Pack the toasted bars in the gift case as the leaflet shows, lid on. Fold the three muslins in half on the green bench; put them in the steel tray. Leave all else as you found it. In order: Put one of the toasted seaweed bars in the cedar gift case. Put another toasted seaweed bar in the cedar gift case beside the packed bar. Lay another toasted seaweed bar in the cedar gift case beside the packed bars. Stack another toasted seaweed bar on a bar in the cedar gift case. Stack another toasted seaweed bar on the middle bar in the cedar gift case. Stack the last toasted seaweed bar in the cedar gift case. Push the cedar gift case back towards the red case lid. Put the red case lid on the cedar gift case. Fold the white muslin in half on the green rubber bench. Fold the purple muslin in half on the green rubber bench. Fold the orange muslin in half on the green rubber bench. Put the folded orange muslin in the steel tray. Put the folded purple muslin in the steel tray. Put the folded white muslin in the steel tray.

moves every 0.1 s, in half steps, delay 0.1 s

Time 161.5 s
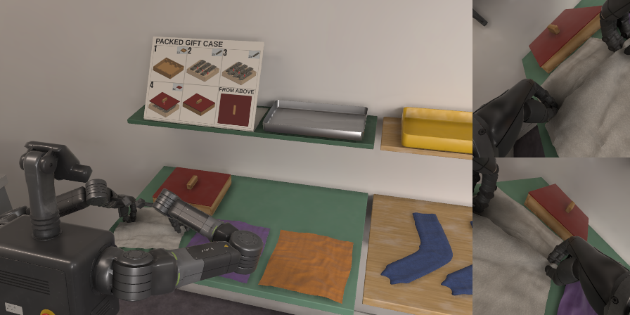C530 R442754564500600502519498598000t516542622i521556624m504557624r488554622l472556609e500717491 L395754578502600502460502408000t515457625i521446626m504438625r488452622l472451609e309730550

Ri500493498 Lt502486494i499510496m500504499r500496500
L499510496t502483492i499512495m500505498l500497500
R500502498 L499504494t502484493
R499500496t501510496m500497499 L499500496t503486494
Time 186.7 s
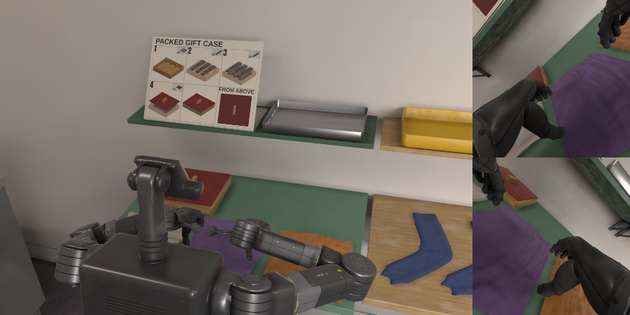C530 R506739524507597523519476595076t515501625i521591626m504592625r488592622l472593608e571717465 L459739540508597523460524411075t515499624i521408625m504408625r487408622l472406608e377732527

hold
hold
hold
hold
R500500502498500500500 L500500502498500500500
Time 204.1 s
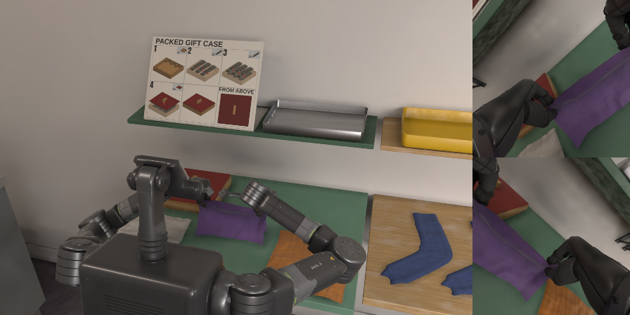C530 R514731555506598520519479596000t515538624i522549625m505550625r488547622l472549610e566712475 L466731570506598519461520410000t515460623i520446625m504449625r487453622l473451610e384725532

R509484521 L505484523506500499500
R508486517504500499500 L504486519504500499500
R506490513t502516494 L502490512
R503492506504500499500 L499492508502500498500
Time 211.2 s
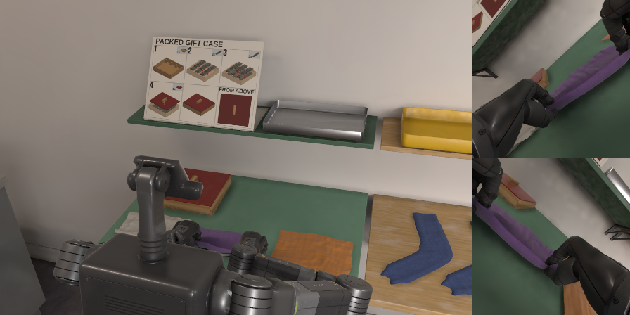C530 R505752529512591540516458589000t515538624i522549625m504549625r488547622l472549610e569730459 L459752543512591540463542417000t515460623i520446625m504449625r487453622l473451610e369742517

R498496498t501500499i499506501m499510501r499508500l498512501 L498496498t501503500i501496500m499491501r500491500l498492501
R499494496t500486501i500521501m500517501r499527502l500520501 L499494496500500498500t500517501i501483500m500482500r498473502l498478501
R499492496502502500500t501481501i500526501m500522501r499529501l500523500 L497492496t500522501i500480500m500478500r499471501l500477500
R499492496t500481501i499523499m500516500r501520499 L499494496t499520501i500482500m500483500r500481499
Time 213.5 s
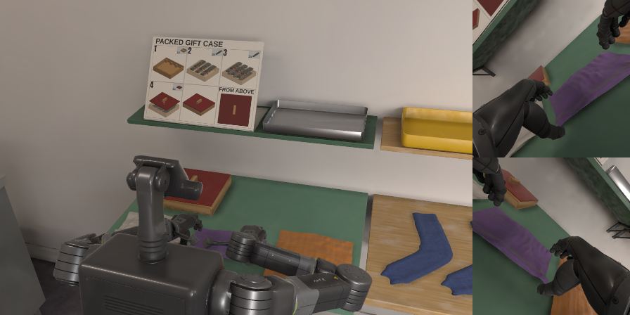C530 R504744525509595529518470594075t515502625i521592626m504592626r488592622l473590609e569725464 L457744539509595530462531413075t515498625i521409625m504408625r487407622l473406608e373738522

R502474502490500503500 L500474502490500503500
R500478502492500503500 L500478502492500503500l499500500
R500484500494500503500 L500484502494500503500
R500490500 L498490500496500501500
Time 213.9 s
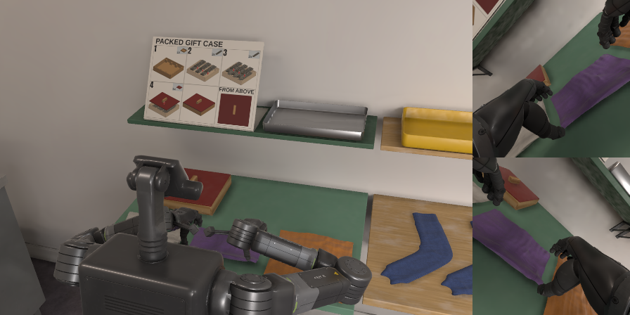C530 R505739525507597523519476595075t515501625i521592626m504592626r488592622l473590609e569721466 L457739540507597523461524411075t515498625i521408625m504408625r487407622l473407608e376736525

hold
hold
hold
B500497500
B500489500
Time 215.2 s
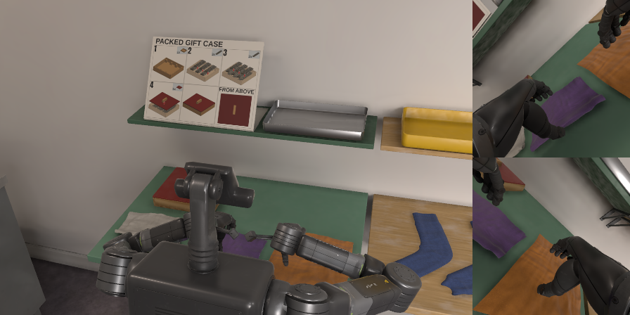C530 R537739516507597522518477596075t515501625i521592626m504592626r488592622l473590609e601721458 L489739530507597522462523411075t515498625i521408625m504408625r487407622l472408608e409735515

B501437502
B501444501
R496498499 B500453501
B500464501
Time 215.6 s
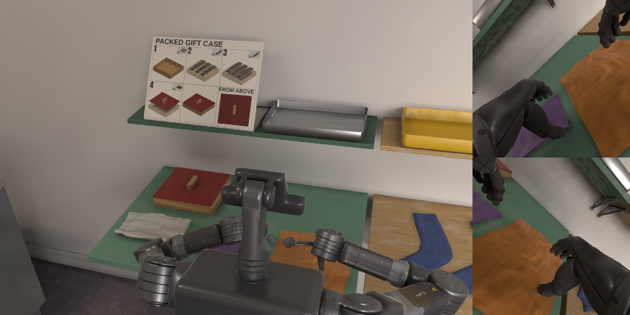C530 R561739508507597522518477596075t515501625i521592626m504592626r488592622l473590609e625721451 L513739523506597522462523410075t515498625i521408625m504408625r487407622l472408608e433735507

B500476501
B501488500
hold
hold
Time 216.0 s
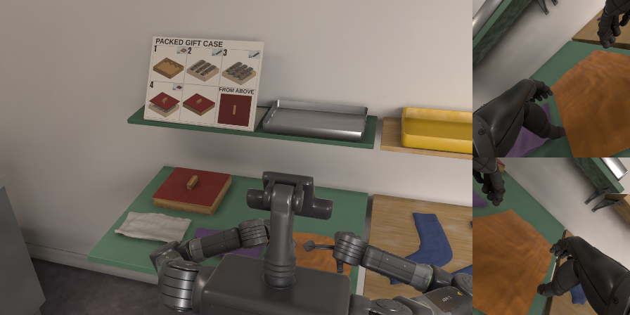C530 R572739505507597522518477596075t515501625i521592626m504592626r488592622l473590609e636721449 L524739519506597522462523410075t515498625i521408625m504408625r487407622l472408608e443735504

hold
hold
hold
hold
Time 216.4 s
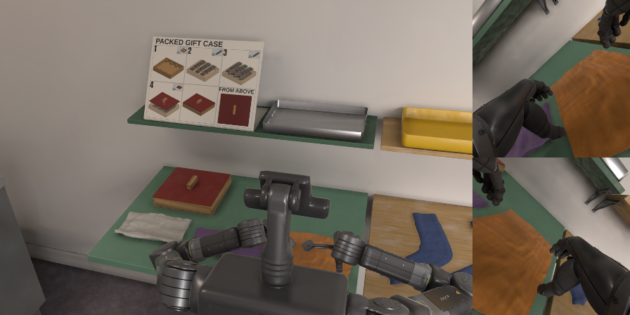C530 R571739506507597522518477596075t515501625i521592626m504592626r488592622l473590609e636721448 L523739520507597522462523410075t515498625i521408625m504408625r487407622l472408608e443735504

hold
R500500500498500500500 L500500502498500500500
R502502502 L501502504
R503506508494502501500 L505506509494502501500
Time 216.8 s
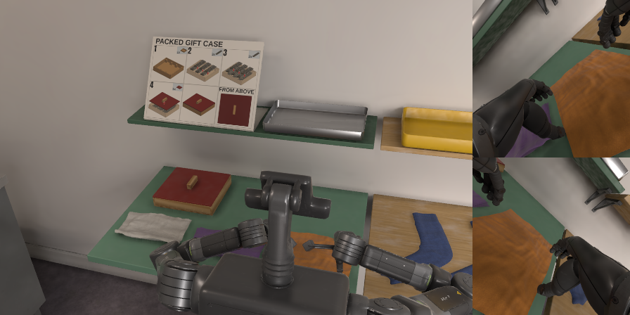C530 R571739506507597521518478596075t515501625i521592626m504592626r488592622l473590609e636721448 L523739520507597522462523410075t515498625i521408625m504408625r487407622l472408608e444735504

R505510511492502503500 L507510511492502503500
R506512515489502505500 L508514517489502505500
R508514515489502505500 L510514517488502502500
R508516515487502504500 L512514520488502502500l500498499
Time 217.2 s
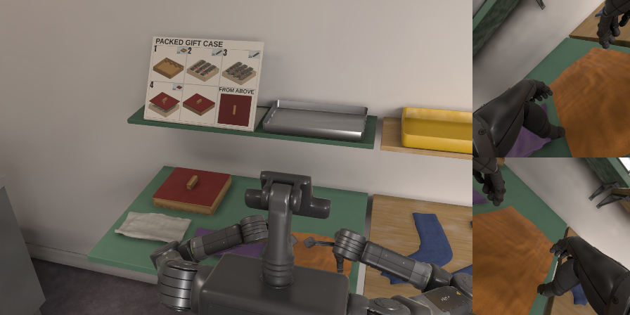C530 R572741508505599516519483597075t515501625i521592626m504592626r488592622l473590609e636721448 L525741522505599516461517410075t515498625i521408625m504408625r487407622l472408608e444735504

R506518515487502504500 L510516519487502504500
R506516517487502504500 L510516519487502504500
R506516517489502505500 L510516517488502502500
R506518513492502503500 L508518515492502503500
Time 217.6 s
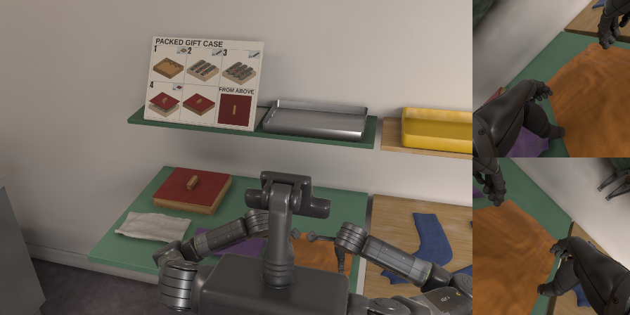C530 R574745511502600507521493598075t515501625i521592626m504592626r488592622l473590609e635722449 L527745526502600507459507409075t515498625i521408625m504408625r487407622l473409609e446735505

R505522509494502501500 L507522511494502503500
R501524504 L503524506
R500524500498500500500 L500524502
R498518498 L498518500
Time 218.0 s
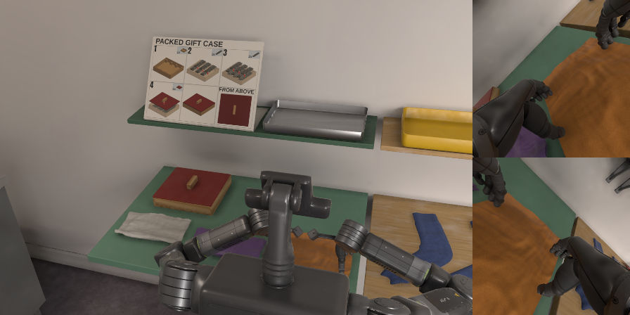C530 R575750513501600502522498598075t515501625i521592626m504592626r488592622l473590609e635723448 L529750529500600502458502409075t515498625i521408625m504408625r487407622l473409609e447736504

R500512498 L500512498
hold
hold
hold
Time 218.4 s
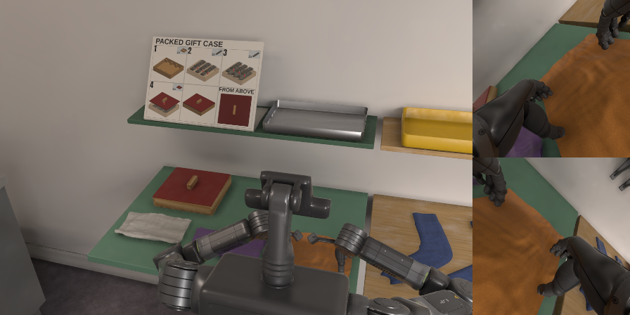C530 R575753513501600501522499598075t515501625i521592626m504592626r488592622l473590609e634725447 L529753529500600502458502409075t515498625i521408625m504408625r487407622l473409609e446738503

L498498498
R498502500 L498502498
R498506500 L498506500
R498508498 L500508500
R500506498 L500506500
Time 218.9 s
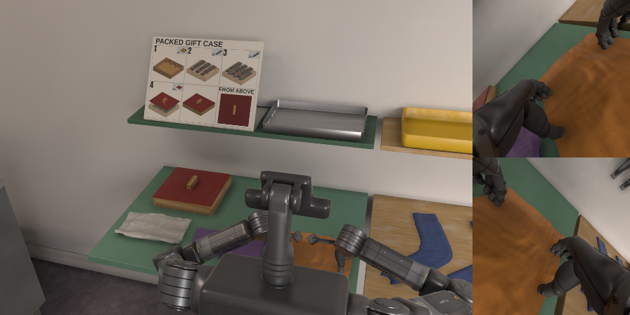C530 R575754513501600501522499598075t515501625i521592626m504592626r488592622l473590609e634725447 L528754529500600502458502409075t515498625i521408625m504408625r487407622l473409609e446738503

R500506498
L498504498
R500504498
hold
L500502498
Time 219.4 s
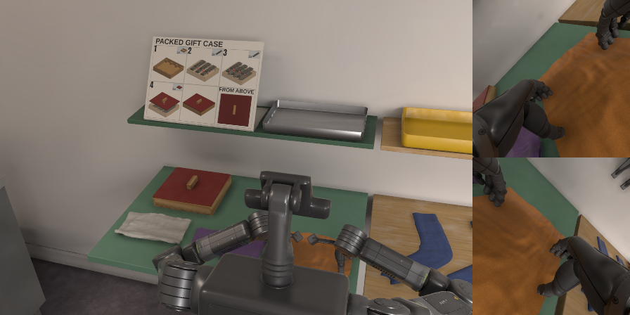C530 R575754513501600501522499598076t515501625i521592626m504592625r488592622l473590609e634725447 L528754529500600501458501409075t515499624i521408625m504408625r487407622l473409609e446738502

R498502498m500501500
hold
L498502498t501499500
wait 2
R500502500t500505500i500496500m500495500r500495500l500496500 L500502500t501495500i500506500m500506500r501506500l499505501
R501502504t500510500i500490500m500489500r500489500 L501502504t501489500i500511500m500511500r500511500l499505501
R501502506t500511500i500490500l499497500 L503502506t501495500i500502500m500501500r500506500l500502500
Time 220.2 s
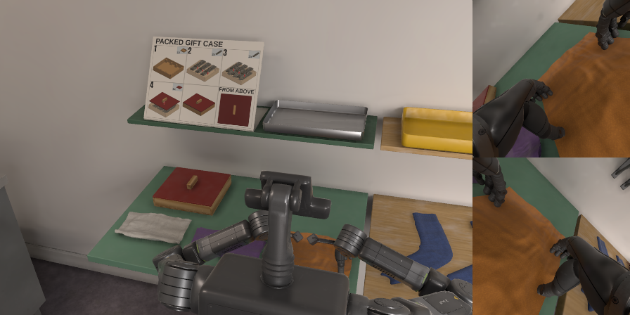C530 R575754513501600501522499598075t515501624i521591626m504591625r488592622l473589609e634725447 L529754529500600501458501409075t514499624i521409625m504409625r487408622l473411609e446738503

R503502508t500507500i500499500m500498500r500497500l499502499 L503502508t501486500i500504500m500502500r500505500l500500499
R503502510t501515500i500497500m500497500r500498500l499500498 L505502511t501479499i500507499m500503499r500503500l499500498
R502502512t501522498i500493499m500496499r500498500l499499498 L504502513t501477499i500509500m500505500
Rr500497500 L503502510t501479499i500508500m500506500r500504500l499502498
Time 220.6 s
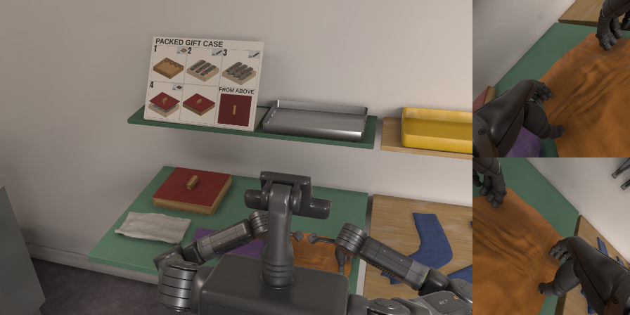C530 R575754515501600501522499598064t515505624i521584626m504584625r488583622l473583611e634725448 L529754530500600501458501409062t514493624i521418625m504415625r487417622l473417611e446738503

R501502506t501520498i500492499m500494499r500495500l499497499 Lt501484498i500507500m500507500r500507500l500505499
R502502502t501512499i500494500m500493500r500492500l500494500 L500502502t500506500i500496500m500501500r501500500l500499500
R500498498500500500500t501507499r500492500l500493500 L500498498500500500500t500511500r500498500l500497500
Rt501507499i500496500m500495500r500493500l500493500 Lt500516501i500492500
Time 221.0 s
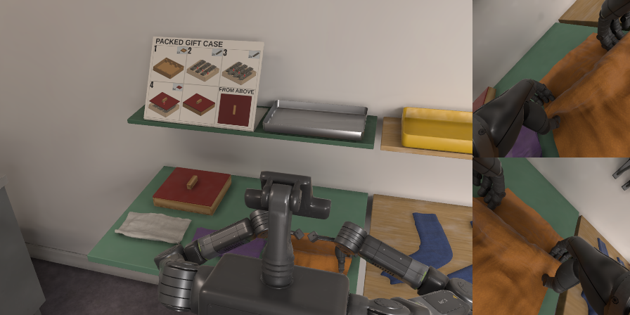C530 R575754516501600501522499598037t515523623i521574625m504577624r488577622l472579609e634725448 L530754531500600502458502409037t515476623i521426625m504422625r487422622l472421609e447738503

Rt500506499i500496499m500495500r500494500l500494500 Lt500513501i500497500
Rt500505500i500495500m500495500r500495500l500495500 L498498498t500508500
Ri500495500m500496500r500496500l500496500 Lt501505500
R498498498t500501500i500497500m500497500r500496500l500497500
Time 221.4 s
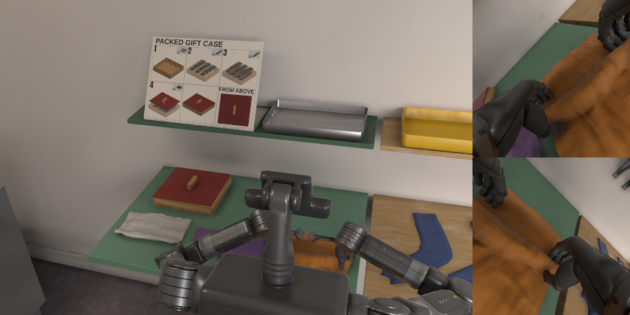C530 R576754516501600501522499598024t516531622i521569624m504570625r488569622l472571609e634725448 L530754531500600501458501409057t515491624i521419625m504420625r487419622l472417609e447738503

Rt500499501m500497500r500496500l500496500 Lt501500500
Rt500498501r500496500l500496500 Lt500498500
Rt500497501 Lt500497500
Rr500498500l500498500 Lt500496500
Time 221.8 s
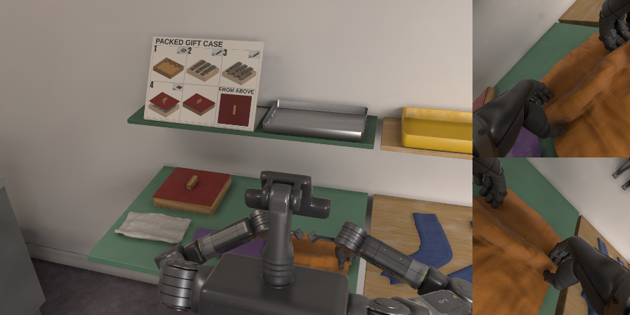C530 R575754516501600501522499598020t516531623i521566624m504567625r488564622l472566609e634725448 L530754531500600501458501409059t515493624i521419625m504420625r487419622l472417609e447738503

Ri500500501 Lt500496500
Rt499497501r500499500 Lt500496501
Lt500496501
Rm500499501r500499500l501499500
Rt500499500r500499500l501498500 Lt500496500
Ri500499500r500498500 Lt500497500i500498500m500497500r500498500l500498500
Rm500499500
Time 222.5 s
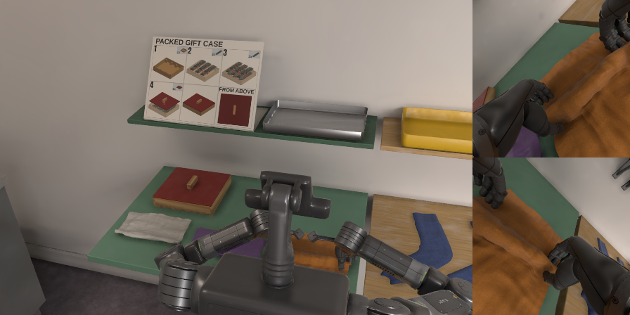C530 R575754516501600501522499598022t515529624i521566625m504566625r488561622l473563609e634725448 L530754531500600501458501409055t515489625i521419625m504420625r487419622l472417609e447738503

R500504498 L498502500r500498500
L498504500t500498499
hold
hold
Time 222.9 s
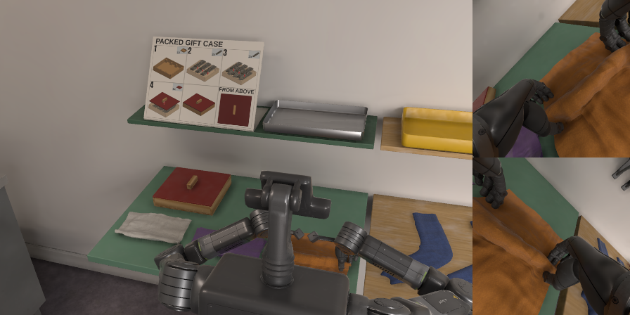C530 R575754516501600501522499598022t515529624i521566625m504565625r488560622l473562609e634725448 L530754531500600501458501409057t515489625i521417625m504417625r487417622l472415609e447738503

L500502498
Lt499497500
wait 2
L500502500t500495500i500504500m500503500r500503500l500504500
R500504502r500502500l500501500 L501502504t500490500i500509500m500509500r500509500l500510500
R499504504r500504500l500504500 L503502508t500487500i500512500m500512500r500512500l500512500
R501502506500500500500m500501500r500506500l500506500 L503502510i500510500m500511500r500507500l500505500
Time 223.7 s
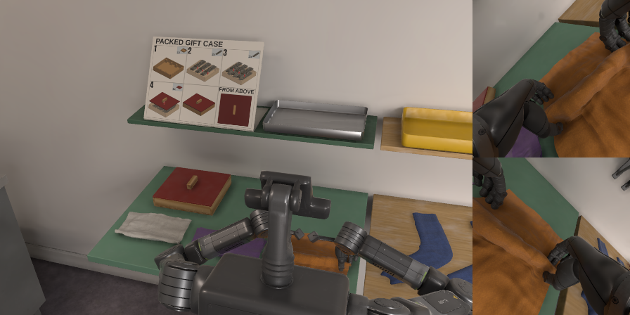C530 R575754516501600501522499598022t515528624i521565625m504565625r488560622l473562609e634725448 L530754531500600501458501409054t515489624i521420625m504420625r487420622l472419609e447738503

R501502506 L505502511i500505500m500504500r500505500l500504500
R503504508i500501500 L505502511t501497500r500505500l500505500
R503504508502500498500t500503500 L505502509t501489498i500504499m500502499r500506500l500506500
R501502506 L503502506t502482497i500508498m500504499r500505500
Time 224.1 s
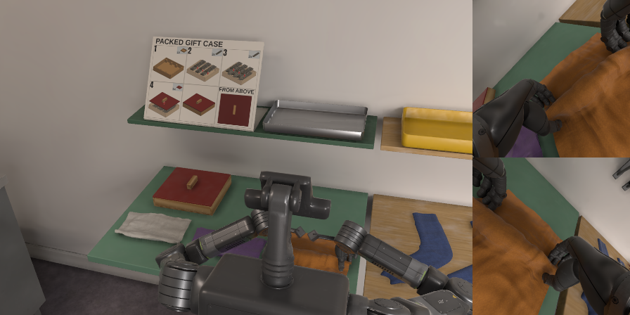C530 R576754517500600501522499598026t515525624i521565625m504566625r488566622l473568609e633725449 L531754533500600501458501409040t514484625i521429625m504429625r487429622l472427609e448738504

Ri500499500r500498500l500498500 Lt502480496i500509498m500505499l501503500
Rt501510498i500497499m500498499r500494500l500494500 Lt501484497i500507499m500504500r500503500l501503500
Rt501515497i500494499m500497499 Lt501491498i500505500m500505500r500504500l500504500
Rt501506499i500501500m500501500r500502500l500502500 L499498496500500500500t500498500i500503500r500504500l500504500
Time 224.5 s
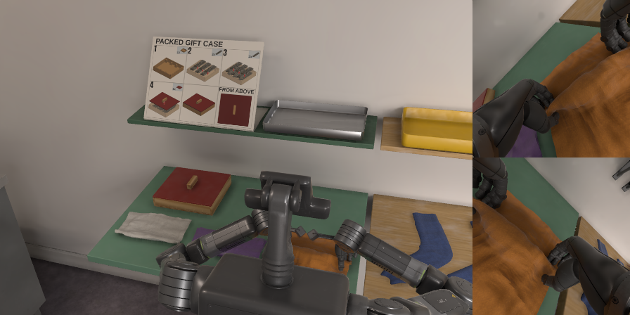C530 R576754518501600501522499598028t514522625i521564625m504565625r488564622l473566609e633725449 L531754534500600501458501409016t516467621i521438623m504433624r487434622l473433609e448738504

Rt500503500m500501501 Lt499503501r500505500l500505500
Rm500502501 Lt499506502i500500501r500504500l500504500
Lt499506502i500499501m500501501r500504500l500503500
Lt500505502l500502500
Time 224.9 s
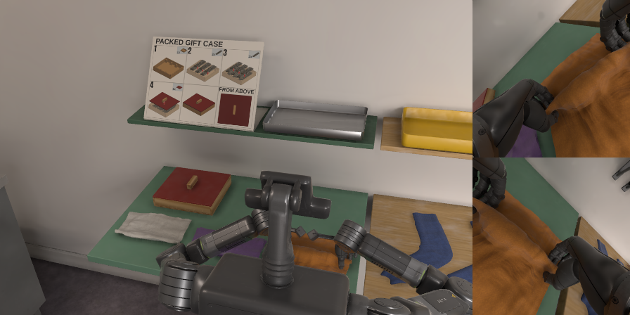C530 R576754518501600501522498598022t515529624i521565625m504565625r488566622l473568609e633725449 L531754534500600501458501409013t516466622i521440624m504437624r487440622l472438609e448738504

L500500500t500503501m500501501r500502500l500502500
Ll500502500
Rt501500501 Lm500501500r500502500
Rt500502500i500499500m500498500r500498500l500498500 Li500501500m500501500l500501500
R502502500500500500500t500505500i500496500m500495500r500494500l500495500 Lt500495499i500503499m500502499
Rt500506500m500495500 L502502500502500500500t501489498i500506499m500504499
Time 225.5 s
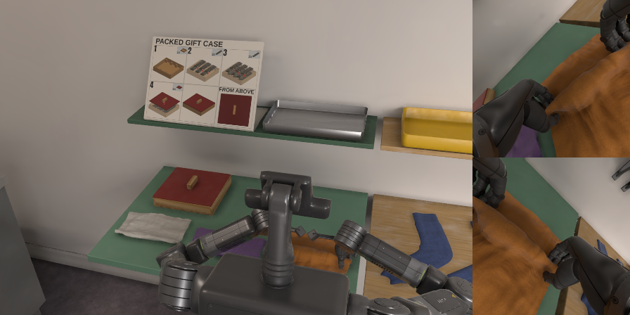C530 R576754518501600502522498598022t515529625i521565625m504565625r488566622l473568609e633725449 L531754534500600501458501409017t515470623i521440625m504438625r487444622l472441609e448738504

R502502502i500496500m500495500r500494500l500495500 L502502502t501485496i499507498m500505499
R501504504500500500500t500502499i500496500m500495499r500494500l500495500 L501502504502500498500i499506498m500504499l500501500
R501504504i500496500m500495500r500494500l500495500 L501502504502500498500t501491497i500506498m500504499r500502500l500502500
R501502504t500502499i500496500m500495500r500494500l500495500 L501502504502500498500i500505499l500503500
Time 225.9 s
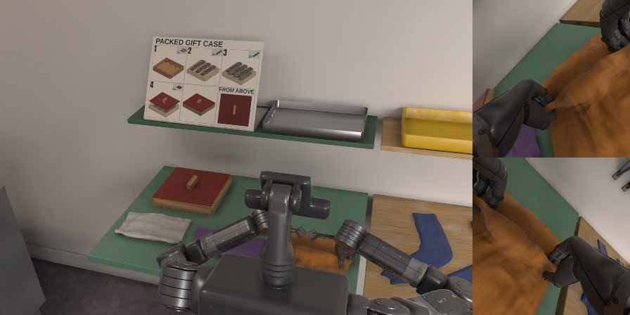C530 R576753518501600501522499598016t515529625i521560625m504559625r488558622l472561609e633725449 L531754535500600502458502409001t516460621i520445623m504442624r487444622l472442609e448738504

R502502502500500500500i500495500m500495500r500494499l500495500 L501502504r500502500
Ri500495500m500495500r500494499l500495500 Lt500493498i499505499m500502500r500502500
Ri500495500m500495500r500494500l500495500 Lt500492498i500505499m500502500r500502500l501502500
Ri500495500m500495500l500495500 Lt501491497i500506498m500503500r500502500
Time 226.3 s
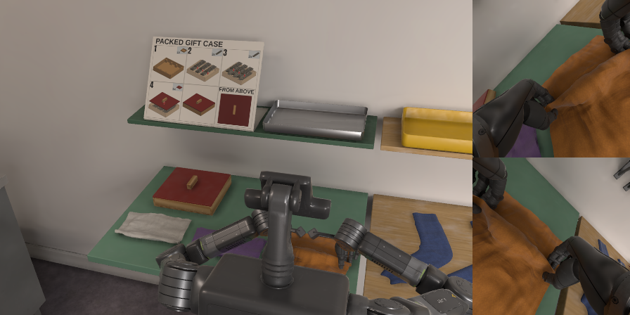C530 R576754519500600500521500598012t515528625i521555625m504553625r488551621l472555609e633725449 L532754535501600503458503409000t516461622i521446624m504445623r487446622l472445609e448738504

Ri500495500m500495500l500495500 Lt501490497i500506498r500502500l500502500
Ri500495499 Li499507498r500502500l500502500
Rt500511498m500499499l501498500 Lm500503499
Rt501518496i500495498m500497498 Lt501489496
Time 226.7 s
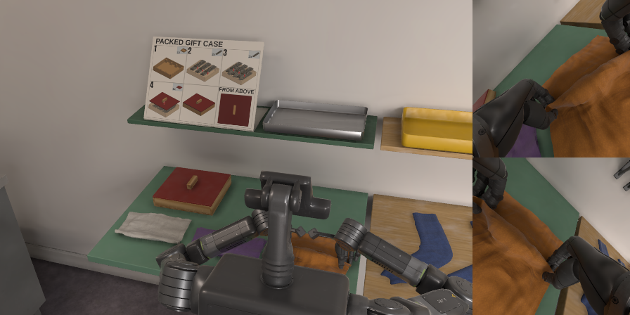C530 R576754519500600500522500598006t515527625i521549625m504547626r488547622l472549609e633725449 L532754535501600503458503409000t516461622i521447624m504446624r487449622l472447609e448738504

Rt502524493i499493497m500496497 Li500507497r500501500l500501500
Rt502520494i499493497m500495498 Lm501503499
Rt502520494i499493497m501495498
hold
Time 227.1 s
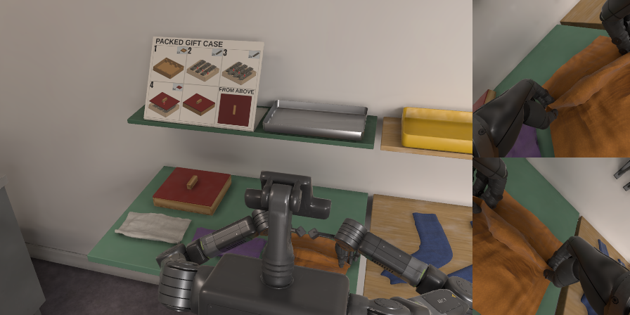C530 R576754519500600500522500598000t515533624i520546624m504546624r488547622l473549609e633725449 L532754535501600503458503409000t516461622i521447624m504447624r487450622l472448609e448738504

hold
Ri500492497
hold
R500500502t502520493 L498502500
R502496502 L500498500502500500500
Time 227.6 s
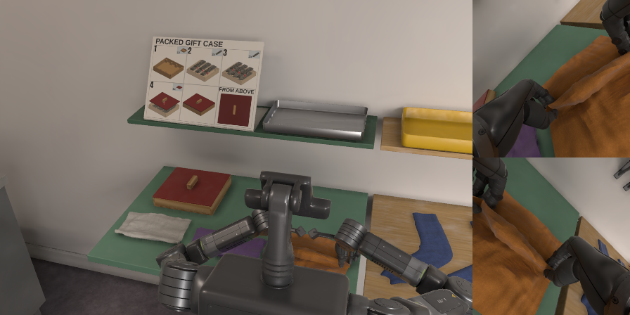C530 R576754519500600500521500598000t515534625i522546624m505547625r488547622l473549609e633725449 L532754535501600503458503409000t516461622i521447624m505447624r487450622l472448609e448738504

R501490504504502499500 L500492500
R501480504506502499500 L500482502502500498500
R499472504506502499500 L500474502504500499500
R501468506506500497500 L500468502504500499500r500501500l500501500
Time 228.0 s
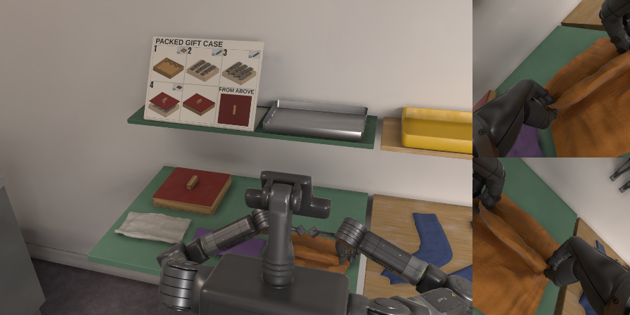C530 R576752520501600503522497597000t515535624i522547624m505546625r488547622l473549609e633725450 L532752536501600504458504409000t516460622i521447624m505449623r487450622l472448609e449737504

R501466508508500497500 L501466504504500499500
R503468510508500497500 L501466506504500499500
R502468512506500499500 L503466508506500499500
R504468515506500499500 L503468510506500499500
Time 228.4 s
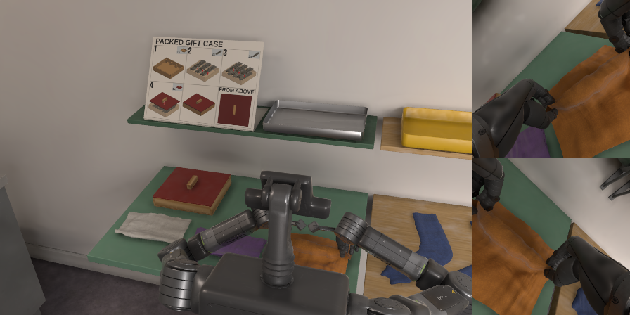C530 R577746522503600508522492597000t515535624i522547624m505546625r488547622l473549609e633722451 L532746537502600507458507410000t516460622i521447624m505449623r487451622l472449609e450735506

R504468515506500499500 L502468514506500497500
R504470515506500497500 L502470514
R504470515506500497500 L504470515506500499500
R506470515506498499500 L504470515506498499500
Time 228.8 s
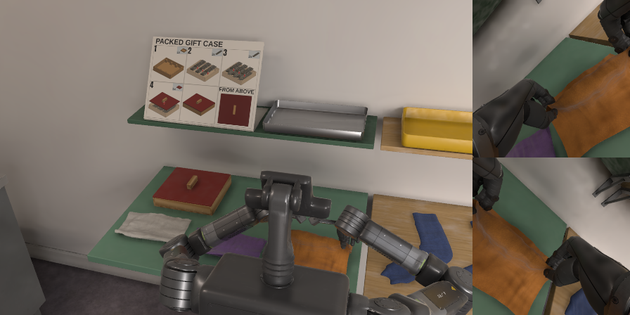C530 R578740526504599512522488597000t515535624i522547624m505546625r488547622l473549609e633720453 L533740540504599511458511410000t516460622i521447624m505449623r487451622l472449609e451732508

R506470515506498499500 L504470515506498497500
R506470517506500499500 L504470515506498497500
R506472519506500497500 L504472517506500499500
R505474521 L504472519506500499500
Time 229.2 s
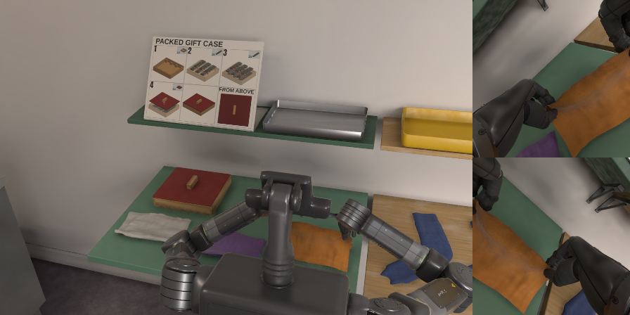C530 R579734529505599516522484596000t515535624i522547624m505546625r488547622l473549609e633718454 L534734544505599515459516410000t516460622i521447624m505449623r487451622l472449609e453730509

R505476521504498499500e501484506 L506476519506498499500
R507476523506498499500 L505478521506498497500
R509478523506498499500 L507478521
R507480523506498499500 L507478523504498499500
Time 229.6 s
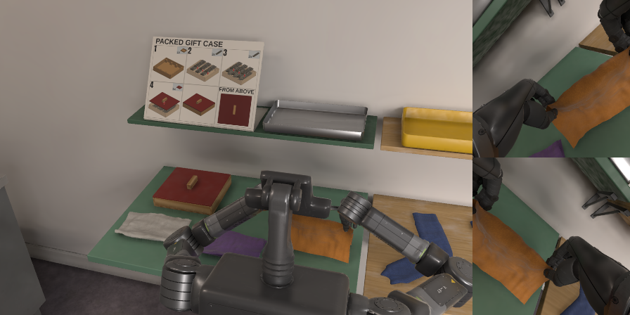C530 R581729534506598519520480596000t515535624i522547624m505546625r488547622l473549609e632715456 L535730548506598519460520411000t516460622i521447624m505449623r487451622l472449609e454727511

R507480523506498499500 L507480523506498499500
R507482523 L505482521
R506486519504500499500 L504486517504500499500
R502490512 L502488512504500499500
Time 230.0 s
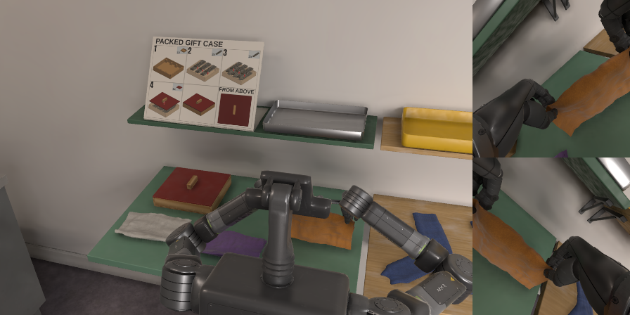C530 R583726539507597522519477595000t515535624i522547624m505546625r488547622l473549609e632713457 L537726553507597522461523411000t516460622i521447624m505449623r487451622l472449609e456725512

R501492506502500498500 L501492508
hold
R500496500
hold
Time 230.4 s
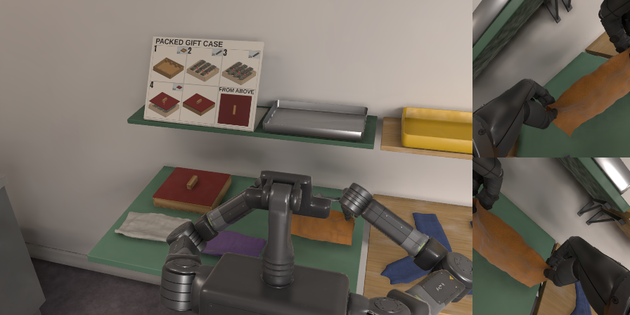C530 R583725541508597523519476595000t515535624i522547624m505546625r488547622l473549609e631713458 L537725555507597523461524411000t516460622i521447624m505449623r487451622l472449609e457725512

hold
hold
hold
hold
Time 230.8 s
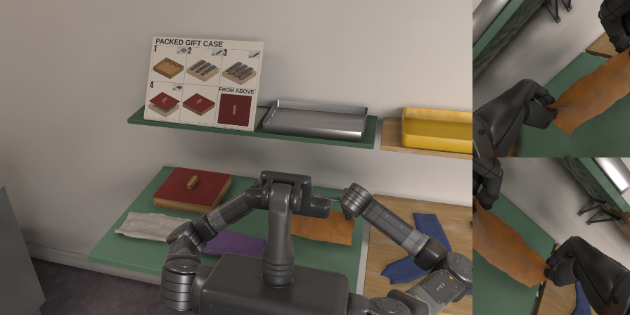C530 R583725541508597523519476595000t515535624i522547624m505546625r488547622l473549609e631713458 L537725555507597524461524411000t516460622i521447624m505449623r487451622l472449609e457725512

hold
hold
hold
hold
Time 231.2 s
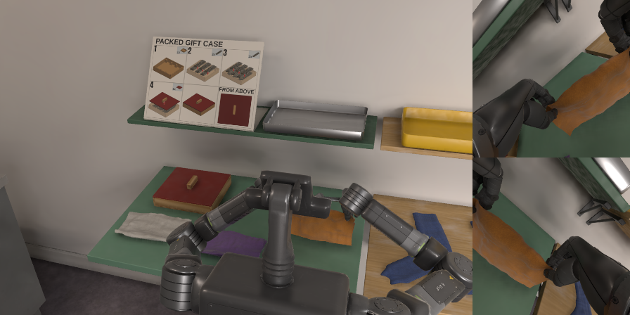C530 R583725541508597523519476595000t515535624i522547624m505546625r488547622l473549609e631713458 L537725555507597523461524411000t516460622i521447624m505449623r487451622l472449609e457725512

hold
hold
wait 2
R499500496502500500500 L499500496
R497504494 L499504492502500498500
